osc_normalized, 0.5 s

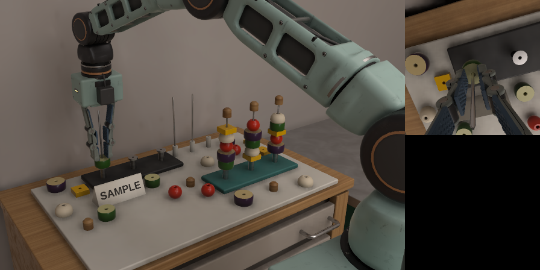R 687 161 95, 6 0 -100, 6 -100 0, 19. Base. Camera -242 476 517, 78 -50 -37, -54 -84 0

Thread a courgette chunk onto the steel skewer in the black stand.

[0.000, -0.004, 0.332, 0.003, -0.002, 0.001, 0.21, 0.000, 0.000, 0.000]
